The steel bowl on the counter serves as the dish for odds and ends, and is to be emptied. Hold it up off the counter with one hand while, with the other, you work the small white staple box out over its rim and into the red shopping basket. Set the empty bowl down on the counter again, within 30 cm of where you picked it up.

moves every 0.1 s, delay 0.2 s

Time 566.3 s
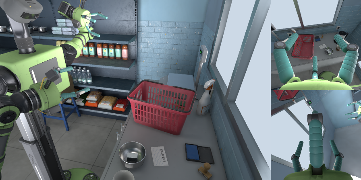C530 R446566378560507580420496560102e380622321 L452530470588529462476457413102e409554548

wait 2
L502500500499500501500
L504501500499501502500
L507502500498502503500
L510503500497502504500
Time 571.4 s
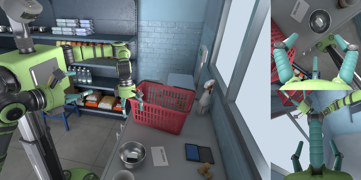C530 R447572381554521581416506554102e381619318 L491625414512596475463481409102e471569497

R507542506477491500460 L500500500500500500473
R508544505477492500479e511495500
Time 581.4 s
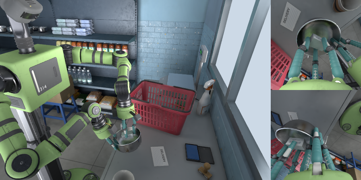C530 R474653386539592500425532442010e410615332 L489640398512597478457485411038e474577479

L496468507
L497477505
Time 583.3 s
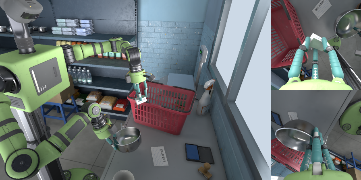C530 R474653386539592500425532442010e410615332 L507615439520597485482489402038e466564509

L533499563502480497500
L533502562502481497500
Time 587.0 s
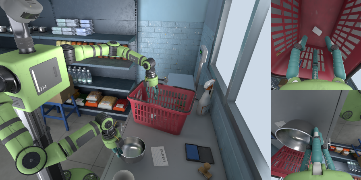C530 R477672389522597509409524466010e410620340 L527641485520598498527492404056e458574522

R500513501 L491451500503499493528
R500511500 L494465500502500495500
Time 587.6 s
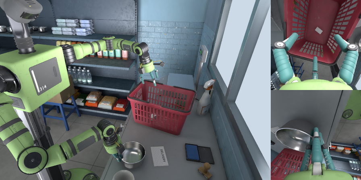C530 R477679390521597510408523468010e409623343 L523618485531595502527493404102e452566529

hold
hold
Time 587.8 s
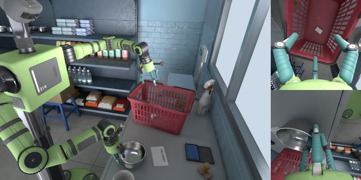C530 R477679390521597510408523468036e409623343 L523617485531595502527493404102e452566529

hold
R498492499
R496482498
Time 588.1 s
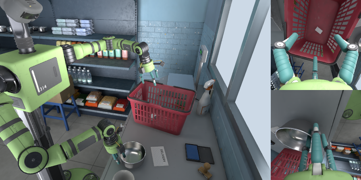C530 R477679390521597510408523468036e409623343 L523617485531595502527493404102e452566529

R492466496
R487453495
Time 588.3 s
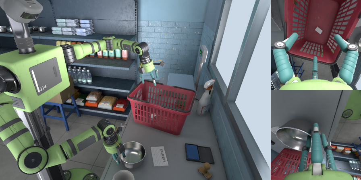C530 R477679390521597510408523468036e409623343 L523617485531595502527493404102e452566529

R482445494
R480445493500500500540e499488483
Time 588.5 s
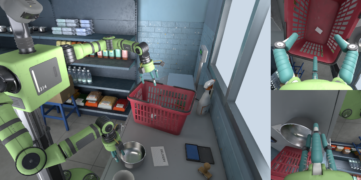C530 R476672389521597510408523468036e409622341 L523617485531595502527493404102e452566529

R481455494500500501540e499491487
R485467496500500501540
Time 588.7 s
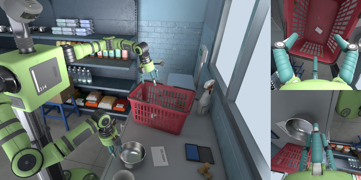C530 R472662388521597510408523468036e409620337 L523617485531595502527493404102e452566529

R491482498500500501540
R496492499500500500524
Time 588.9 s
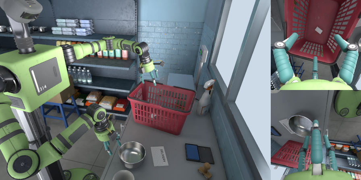C530 R469655387521597510408523468067e409618335 L523617485531595502527493404102e452566529

hold
hold
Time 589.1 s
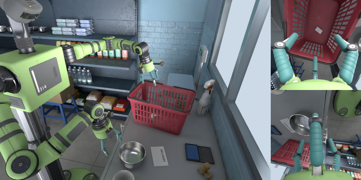C530 R468652387521597510408523468100e409617334 L523617485531595502527493404102e452566529

hold
hold
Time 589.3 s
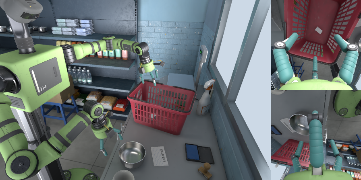C530 R468651386521597510408523468102e409617333 L523617485531595502527493404102e452566529

hold
hold
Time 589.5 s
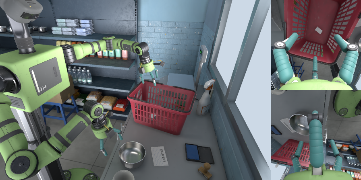C530 R468651386521597510408523468102e409617333 L523617485531595502527493404102e452566529

hold
hold
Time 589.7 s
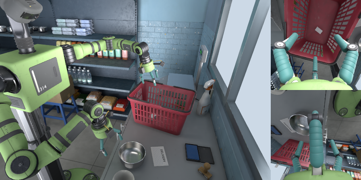C530 R468651386521597510408523468102e409617333 L523617485531595502527493404102e452566529

hold
hold
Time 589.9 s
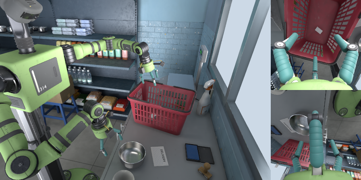C530 R468651386521597510408523468102e409617333 L523617485531595502527493404102e452566529

done
